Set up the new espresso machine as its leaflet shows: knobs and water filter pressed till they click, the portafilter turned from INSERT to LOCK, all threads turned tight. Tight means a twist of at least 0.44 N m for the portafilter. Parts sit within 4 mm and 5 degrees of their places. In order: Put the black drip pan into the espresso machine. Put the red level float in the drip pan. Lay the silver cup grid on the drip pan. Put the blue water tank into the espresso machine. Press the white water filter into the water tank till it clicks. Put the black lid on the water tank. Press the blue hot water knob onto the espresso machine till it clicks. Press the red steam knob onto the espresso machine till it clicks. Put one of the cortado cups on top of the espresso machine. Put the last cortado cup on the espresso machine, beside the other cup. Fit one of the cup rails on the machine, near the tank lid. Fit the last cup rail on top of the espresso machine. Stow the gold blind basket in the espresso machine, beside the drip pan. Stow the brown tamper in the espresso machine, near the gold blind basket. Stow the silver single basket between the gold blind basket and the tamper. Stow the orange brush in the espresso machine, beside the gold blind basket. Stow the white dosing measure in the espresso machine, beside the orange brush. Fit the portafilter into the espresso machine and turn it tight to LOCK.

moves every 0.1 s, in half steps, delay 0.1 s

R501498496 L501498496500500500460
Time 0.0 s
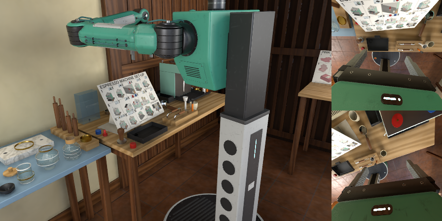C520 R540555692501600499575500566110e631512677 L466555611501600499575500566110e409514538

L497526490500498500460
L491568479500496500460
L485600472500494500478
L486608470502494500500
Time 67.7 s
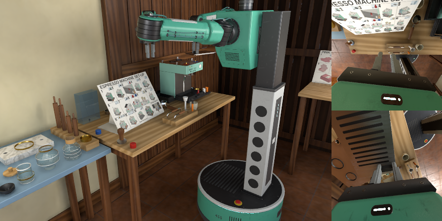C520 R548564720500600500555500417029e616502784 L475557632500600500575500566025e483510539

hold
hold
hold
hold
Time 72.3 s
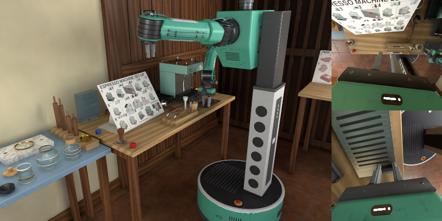C520 R566651685500600501578500438029e591558765 L475556632500600500575500566025e483510539

hold
hold
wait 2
R502498500500500502510
hold
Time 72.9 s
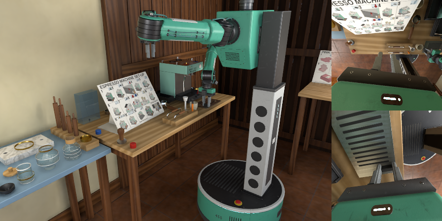C520 R566651685501600500578500438029e591558765 L475556632500600500575500566025e483510539

hold
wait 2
R502490500
R502476500
R502456500
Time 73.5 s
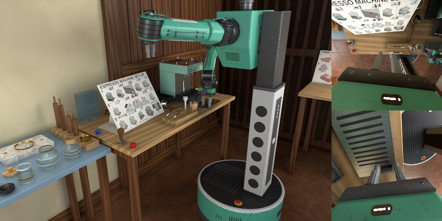C520 R566651685500600500578500438039e591557766 L475556632500600500575500566025e483510539

R502444500
R504454501
R504478501
hold
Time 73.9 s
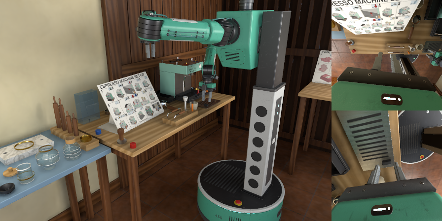C520 R566641685500600500578500438039e591552768 L475556632500600500575500566025e483510539

hold
hold
R510468532500492500500 L535520525500500500505
R518436563500482500500e540424551 L568544549502500502500
R522420581500478502500e555400561 L585554561
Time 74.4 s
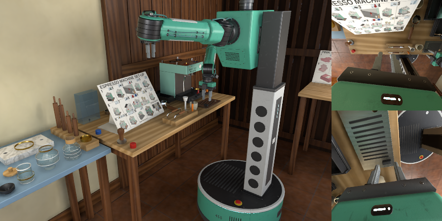C520 R567637689500600500581500441039e595545773 L479559635500600500575500566030e481509543

R524424582500480500500 L583554559502498502500
R522424577500480500500 L582558555504498502500
R521424575500480500500 L580560553506498503500e468504577
R521422575500480498500 L578564550506500503500
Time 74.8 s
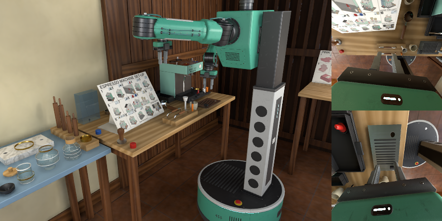C520 R571623704499600500588500452039e605530782 L494570646498600501575501567030e475510554

R522422577502480498500 L578566548505500505500
R522424579502480500500 L577572544507498505500
R522424579500480500500e605430514 L576574540507498505500
R522424577500480500500 L570576535507498507500
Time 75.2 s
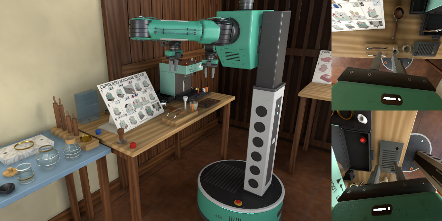C520 R575606720500600500594500466039e626514788 L510585656495600505574500567030e469514573

R521424575502480498500 L568580533509498507500
R520424577502480498500 L567584529511496507500e498562593
R520422577502480498500 L563588524511496509500
R522424577500480500500 L562588520511496509500
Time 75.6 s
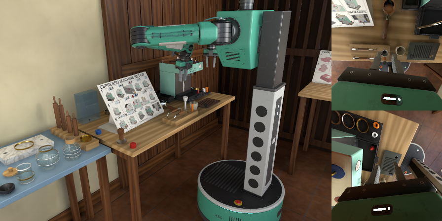C520 R579588739500600500598500481039e654502788 L526604664489599511572500569030e467529598

R520422577500478500500 L564588518513496512500
R520422577502478498500 L568582517515496512500
R521424575502480498500e559492483 L574576518514496514500
R519424575502480498500e550492484 L580568518516494516500
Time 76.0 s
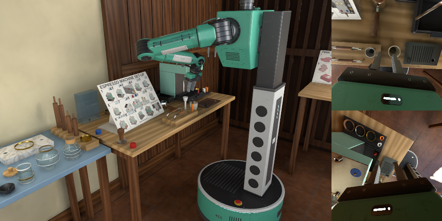C520 R583574753500600499600500495039e669502786 L538620668481597518570500571030e472544611

R519426573502482498500e538498487 L588558519518494518500
R516436563502484498500e527502491 L594542520520494521500
R514448550502486500500e519498492 L598528519521492523500e603566626
R509468527 L599512517521492523500e614528648
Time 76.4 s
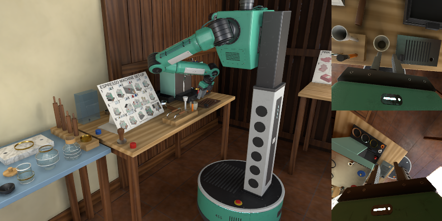C520 R587559768500600499600500508039e679501783 L557633672468590528567501574030e486566631

R503488508 L586502519519494523500e617500644
R500498498500500498500 L552512519514496516500e586486602
L516524518507498509500e547478558
R497498494 L497520510e515484524
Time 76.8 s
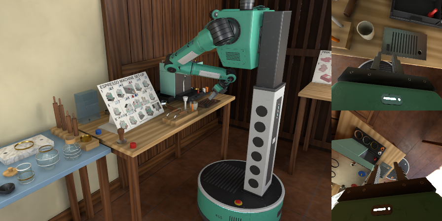C520 R588556773500600499599500512039e680501782 L574636678453579539563500577030e511567661

L498506502500500500500e503492506
L500500498e500498500
hold
L500502498
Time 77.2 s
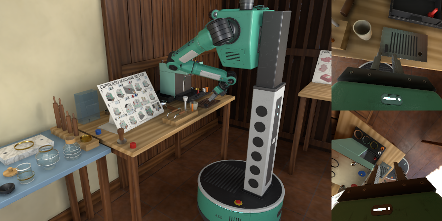C520 R587556772500600500599500512039e680500782 L573638679452579539563500577030e511567662

L489514505
L478528511500498498500
L474534517
L476534515500500498500
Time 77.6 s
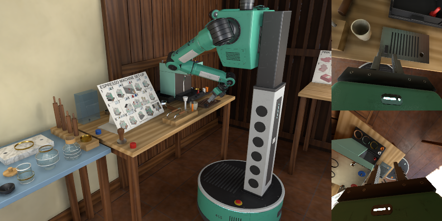C520 R588556772500600500599500511039e680501782 L571641680452579538563500578030e510566661

L480530512
L485524510
L489518509
L491514507
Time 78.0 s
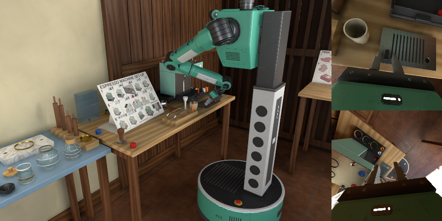C520 R588556772500600500599500511039e680501782 L567648683453579538563500578030e508566659

hold
L498502500
hold
hold
L501498496500500500470
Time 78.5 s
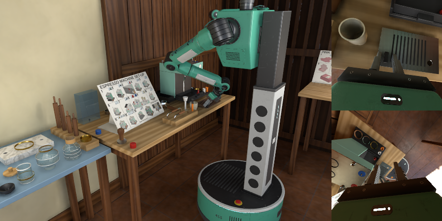C520 R588556772500600500599500511039e680501782 L566650684453579538563500578030e508566659

hold
hold
hold
hold
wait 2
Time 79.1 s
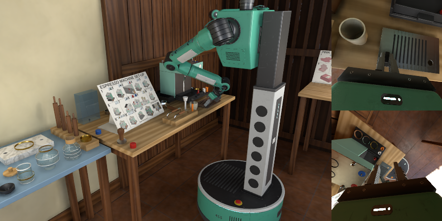C520 R588556772500600500599500511039e680501782 L566650684453580538563500578011e508566659

hold
L500474498
L500448502
L494422517
L484412532e473444509
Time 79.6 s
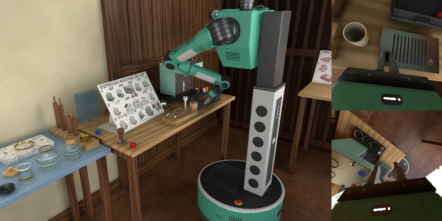C520 R588556772500600500599500511039e680501782 L566645685453580538563500578011e506563660

L469410552e467434504
L457424567
L440452575504498502500
L426482575
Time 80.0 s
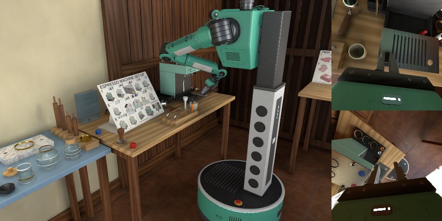C520 R588556772500600500599500511039e680501782 L558627697453580538563500578011e498547660

L423508569
L426522559
L442530541
L460528525
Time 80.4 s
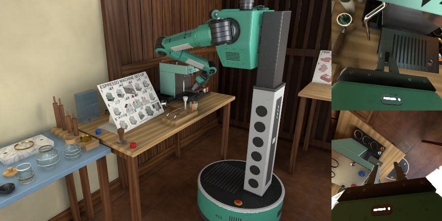C520 R588556772500600500599500511039e680501782 L544629710452579538562501578011e494542658

L483516510
L496504501
hold
hold
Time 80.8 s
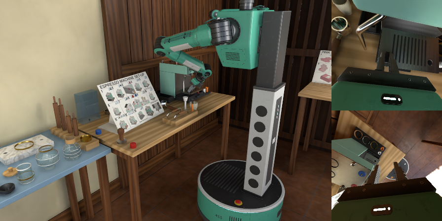C520 R588556772500600500599500511039e680501782 L539633714452579538562500578011e493543656

L500498498504500501500
L498500500
L496504501504500501500
L496506501504500501500
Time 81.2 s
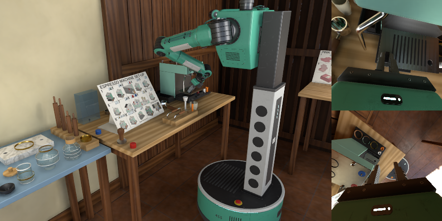C520 R588556772500600500599500511039e680501782 L538634714451578539562500578011e493543656

L496506501506500501500
L496506503506500501500
L496506503
L496506503504500501500
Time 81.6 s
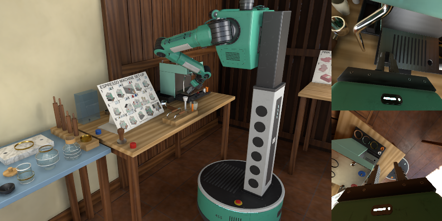C520 R588556772500600500599500511039e680501782 L537636715451577541562498578011e493544656

L496504501506502503500
L496506501
L498506500504500501500
L500508500
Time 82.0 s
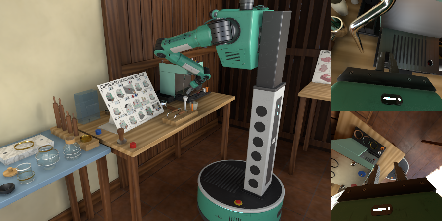C520 R588556772500600500599500511039e680501782 L536637716451576543563497578011e493545656

L500506498
L500504498
hold
L499498494
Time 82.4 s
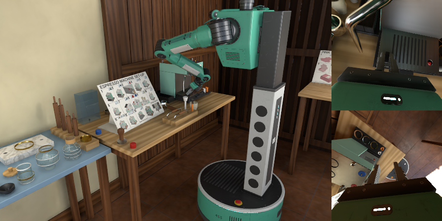C520 R588556772500600500599500511039e680501782 L536639716450575543563497578011e494547656

L497496492
L497498494500500502500
L501498496498500504500
L504498497
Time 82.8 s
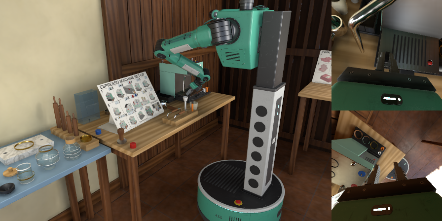C520 R588556772500600500599500511039e680501782 L536639715450575543563498578011e493547655

L507498495
L507498495499500496500
L504498497495500493500
L502500498497500494500
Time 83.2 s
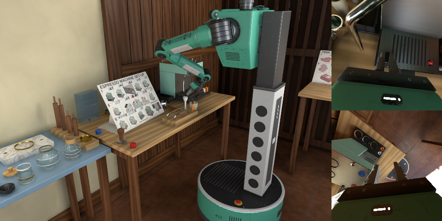C520 R588556772500600500599500511039e680501782 L537639715450577541563499578011e494547656

L500502500
L500504500
L500504500
hold
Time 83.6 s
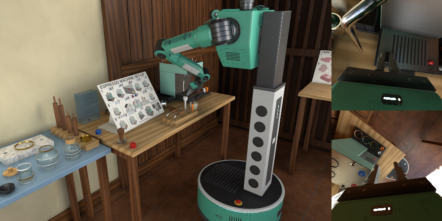C520 R588556772500600500599500511039e680501782 L536640715452578540563499578011e494546656

hold
L500498498
hold
hold
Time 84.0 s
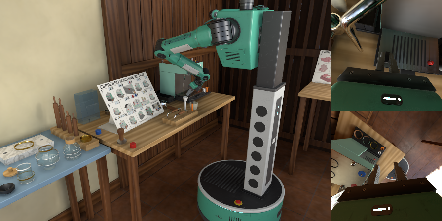C520 R588556772500600500599500511039e680501782 L536640715452578540563499578011e494546656

hold
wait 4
L500498498500500500512
hold
hold
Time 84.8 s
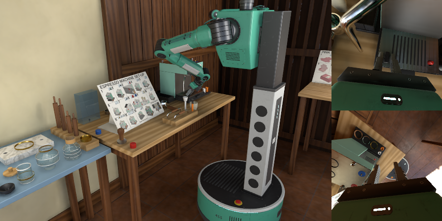C520 R588556772500600500599500511039e680501782 L536640715452578540563499578023e494546656

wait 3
L502496496
L507490493
L514480488
L523464481
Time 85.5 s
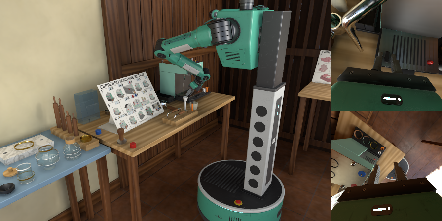C520 R588556772500600500599500511039e680501782 L537639715452578540563499578023e494546656

L527456477
L518470484
hold
hold
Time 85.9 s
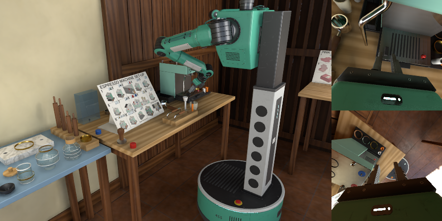C520 R588556772500600500599500511039e680501782 L541632712452578540563499578023e493543657

hold
hold
L495466461497488496505
L487434426493476491500
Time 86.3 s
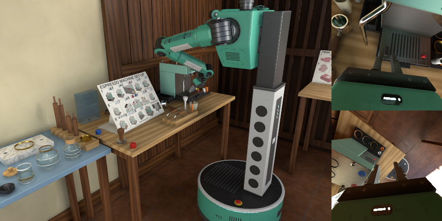C520 R588556772500600500599500511039e680501782 L541632712452578540563499578023e493543657

L475418410493468489500
L467420413493466489500
L454424417493466489500
L445428422494466487500
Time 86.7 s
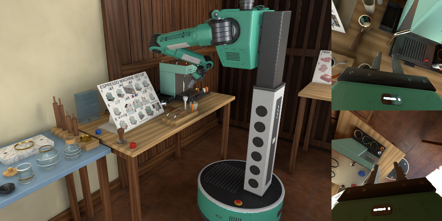C520 R588556772500600500599500511039e680501782 L537618696452583526546499589028e484537647

L433434429496464487500
L420438435496464487500
L413444440496468487500
L410446444497472490500
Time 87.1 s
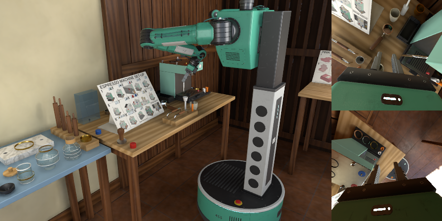C520 R588556772500600500599500511039e680501782 L521602680456589510520499598028e471525621

L410448446499476490500
L410452448499478492500
L408452450499480492500
L406452450499482492500
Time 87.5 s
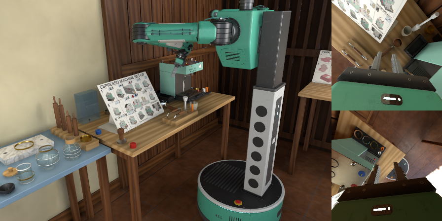C520 R588556772500600500599500511039e680501782 L504593670461592503505499600028e467519601

L408452450501484494500
L409454452501484496500
L419460457501488496500
L432466465501490496500
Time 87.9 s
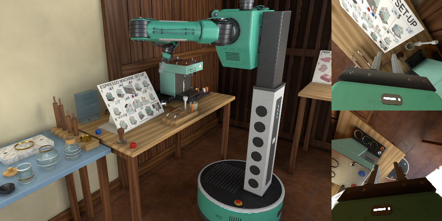C520 R588556772500600500599500511039e680501782 L483583659466594498491499600028e469513573

L460480479
hold
hold
hold
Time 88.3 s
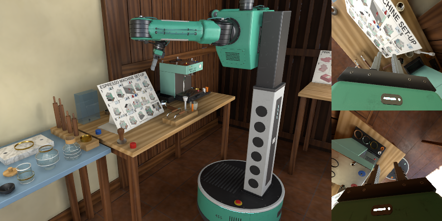C520 R587556772500600500599500511039e680501782 L475579656468595497488499599028e470513568

hold
hold
B503500500
B512500500
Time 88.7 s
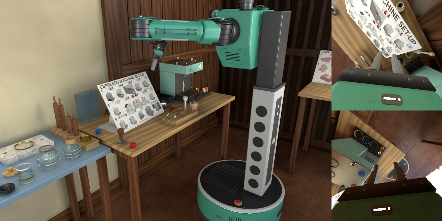C520 R587556772500600500599500511039e680501783 L475579656467594497488499599028e470513569

B525500500
B537499500
B546499500
B551499500
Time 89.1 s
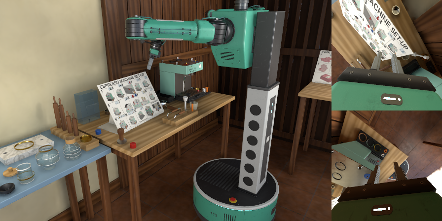C520 R576556781500600500599500512039e669501792 L464580665467594497488499599028e459513578

B552499500
B550499501
B543499501
B534499500
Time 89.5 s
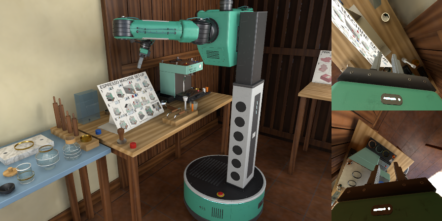C520 R562556793500600500599500512039e657501802 L450580677467594497488499599028e447513588

B522500500
B509500500
hold
hold
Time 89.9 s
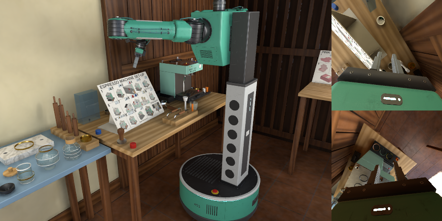C520 R556556798500600500599500512039e649501808 L444579681467594497488499599028e439512594

hold
hold
hold
hold
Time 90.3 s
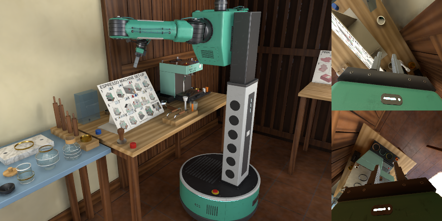C520 R556556798500600500599500512039e649501808 L444580682467594497488499599028e439513594

hold
hold
hold
L495500495500498500500
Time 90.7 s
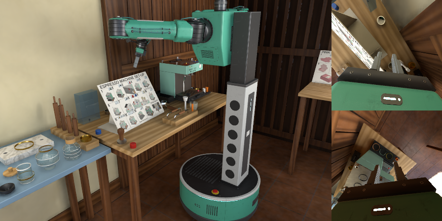C520 R556556798500600500599500512039e649501808 L445579681467594497488499599028e439513594

L469506472501488496500
L440514446501478490500
L424518432504474488500
L422518430504472488500
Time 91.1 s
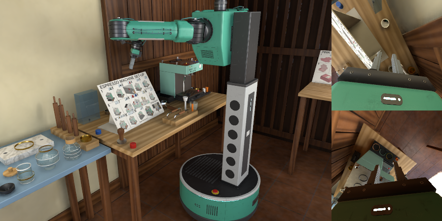C520 R556556798500600500599500512039e649501808 L434582673473596494475499597028e443515584

L424516432504472488500
L424516436504472488500e520506452
L424516436505472491500e519504458
L424516436505472491500e516506468
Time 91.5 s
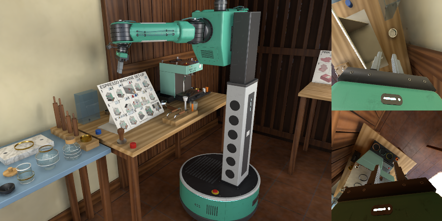C520 R556556798500600500599500512039e649501808 L420585660482598492458500591028e446517575

L424516436505472491500e513508474
L422516435505472491500e511508479
L424516436507474491500e508506487
L424514436507474491500
